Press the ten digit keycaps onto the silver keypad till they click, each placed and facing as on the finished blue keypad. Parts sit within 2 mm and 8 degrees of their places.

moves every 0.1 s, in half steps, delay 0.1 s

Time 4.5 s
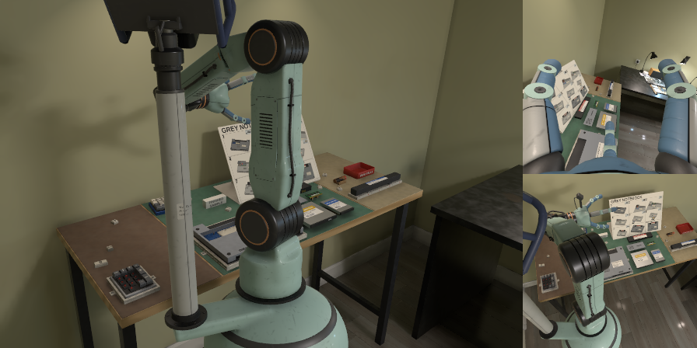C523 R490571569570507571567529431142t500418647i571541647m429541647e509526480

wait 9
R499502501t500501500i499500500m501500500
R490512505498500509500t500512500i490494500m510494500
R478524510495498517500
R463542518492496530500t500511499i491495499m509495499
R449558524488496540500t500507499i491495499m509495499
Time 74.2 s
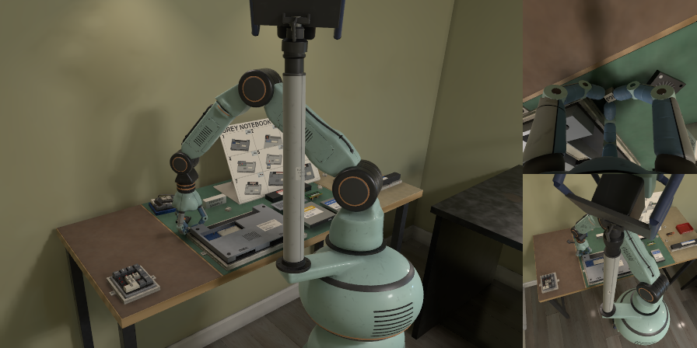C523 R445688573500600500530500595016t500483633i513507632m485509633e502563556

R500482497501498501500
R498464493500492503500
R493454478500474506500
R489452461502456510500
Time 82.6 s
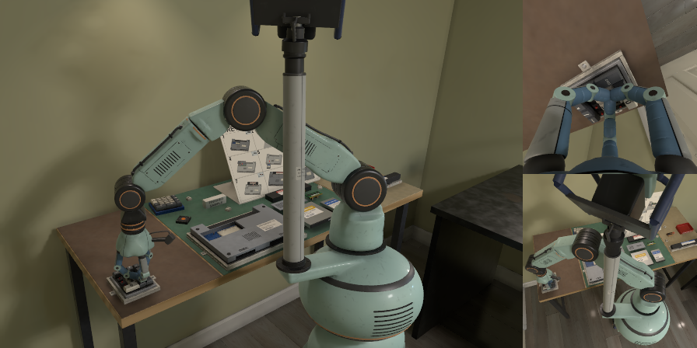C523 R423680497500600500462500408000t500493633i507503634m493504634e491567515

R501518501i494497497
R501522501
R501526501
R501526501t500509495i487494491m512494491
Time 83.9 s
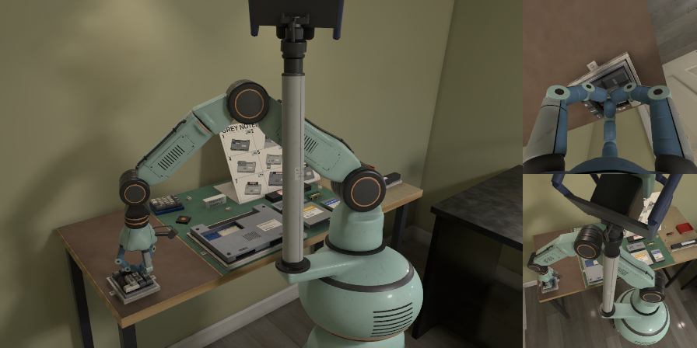C523 R425676501496600501464499407013t500484631i512507631m488507630e494564517

R543474593504490520500t500494500
R545484597505488521500
R546486598504488520500
R548486599507488517500
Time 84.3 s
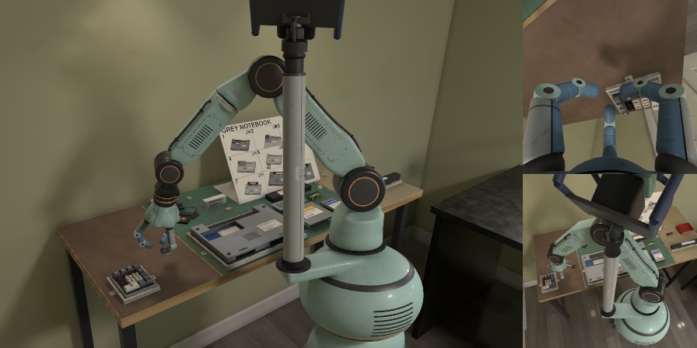C523 R434670521481598502472496404032t500476632i520512633m479512633e506550527

R546488598508490512500
R546492598509490508500
R545494600509490505500
R543498598507490498500
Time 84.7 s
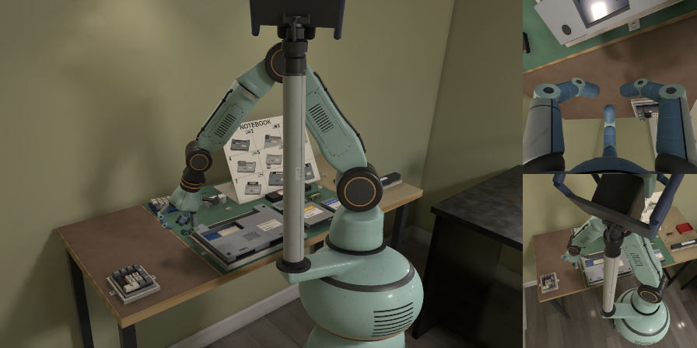C523 R444668543472596505480499402033t500475632i521512633m479512633e517543537

R543500598507490493500
R542504600506490487500
R542506600503490484500
R542508600500490482500
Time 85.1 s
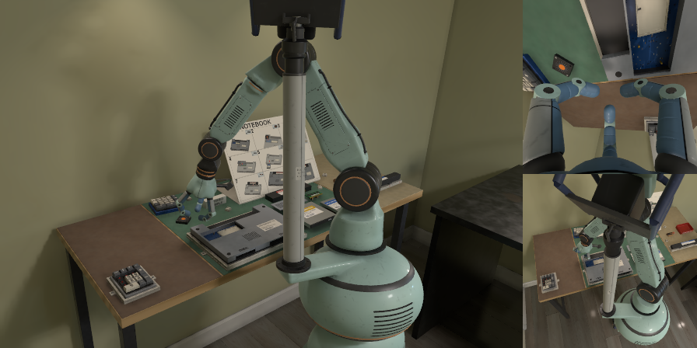C523 R454668565477597507488504401033t500475632i521512633m479512633e523542546

R544508601499488480500
R542508600497488479500
R542510600496490480500
R539514594496490483500
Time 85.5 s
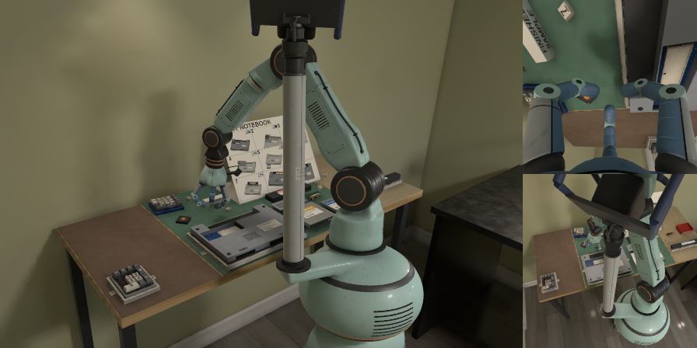C523 R464670587491600503497503400033t500475632i521512633m479512633e524545556

R537520587498492485500
R531526576498496490500
R525528565500498494500
R520526550
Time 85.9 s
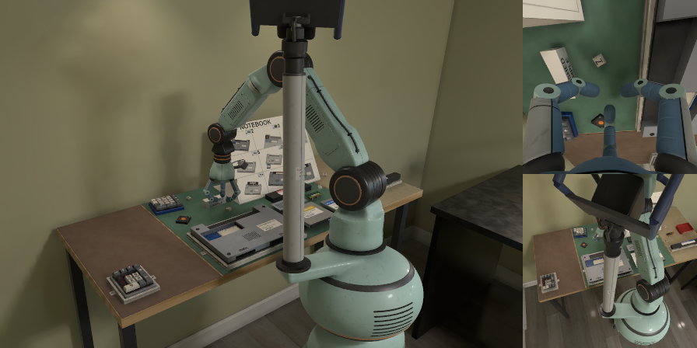C523 R472675605500600499502499400033t500475632i521512633m479512633e522552566

R513520533
R505510518
hold
R500500500
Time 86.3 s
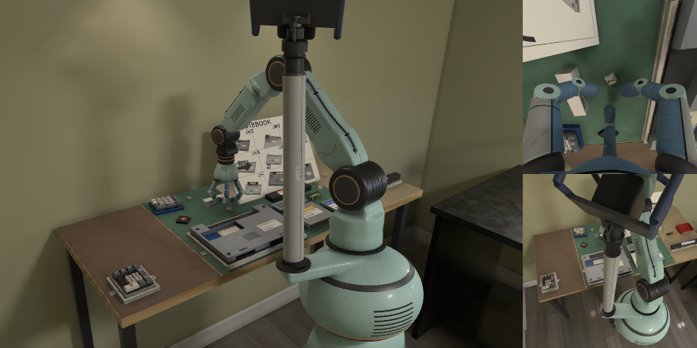C523 R474678611500600500503500400033t500475632i521512633m479512633e522556571

hold
hold
R503512500
R507526501
